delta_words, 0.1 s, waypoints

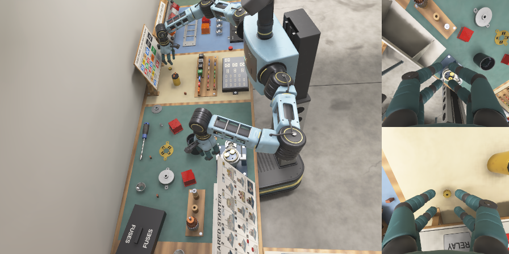R -337 1269 1474, 1 100 0, -23 0 -97, 34, tips 19 -25 131, 19 25 131, -19 25 131, -19 -25 131. L -97 1044 632, 0 100 1, -62 -1 78, 9, tips 19 12 131, 19 -13 131, -19 -13 131, -19 13 131. Base. Camera 2124, -13 80 59, 99 16 0

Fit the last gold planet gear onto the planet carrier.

R down 19 near 2 ccw 1 close 1i500500500m500500500r500500500 L near 1 tipaway 0 open 1t500500500i500500500m500500501r500500500 B500500500
